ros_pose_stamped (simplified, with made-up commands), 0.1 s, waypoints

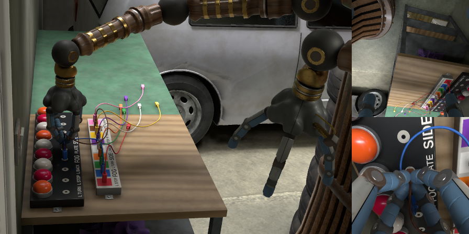R 847 -235 73, 0 0 -100, -58 82 0, 6, tips 0 -13 179, 13 0 179, 0 12 179, -13 0 179. L 394 368 322, 5 -20 -98, 53 83 -15, 195, tips 0 110 179, 110 0 179, 0 -110 179, -110 0 179. Base. Camera 892 1336 885, -23 -88 -42, -97 21 10
right_pose: {position: {x: 0.8468, y: -0.2345, z: 0.0728}, orientation: {x: -0.302, y: 0.953, z: 0.002, w: 0.000}}
right_gripper: {position: 0.0057}
right_thumb: {thumb_x: 0.0000, thumb_y: -0.0130, thumb_z: 0.1790}
right_index: {index_x: 0.0130, index_y: -0.0004, index_z: 0.1795}
right_middle: {middle_x: 0.0004, middle_y: 0.0123, middle_z: 0.1790}
right_ring: {ring_x: -0.0126, ring_y: -0.0002, ring_z: 0.1789}
left_pose: {position: {x: 0.3941, y: 0.3680, z: 0.3221}, orientation: {x: 0.273, y: 0.956, z: -0.092, w: 0.051}}
left_gripper: {position: 0.1954}
left_thumb: {thumb_x: 0.0000, thumb_y: 0.1098, thumb_z: 0.1788}
left_index: {index_x: 0.1098, index_y: 0.0000, index_z: 0.1788}
left_middle: {middle_x: 0.0000, middle_y: -0.1098, middle_z: 0.1788}
left_ring: {ring_x: -0.1098, ring_y: 0.0000, ring_z: 0.1788}
base: {forward: 0.0000, left: 0.0000, turn_left: 0.000}

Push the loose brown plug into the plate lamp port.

right_pose: {position: {x: 0.8460, y: -0.2356, z: 0.0641}, orientation: {x: -0.302, y: 0.953, z: 0.001, w: -0.001}}
right_gripper: {position: 0.0059}
right_thumb: {thumb_x: 0.0000, thumb_y: -0.0126, thumb_z: 0.1787}
right_index: {index_x: 0.0113, index_y: 0.0007, index_z: 0.1782}
right_middle: {middle_x: 0.0003, middle_y: 0.0125, middle_z: 0.1795}
right_ring: {ring_x: -0.0124, ring_y: 0.0003, ring_z: 0.1790}
left_pose: {position: {x: 0.3946, y: 0.3675, z: 0.3221}, orientation: {x: 0.273, y: 0.956, z: -0.089, w: 0.052}}
base: {forward: 0.0002, left: -0.0001, turn_left: 0.000}
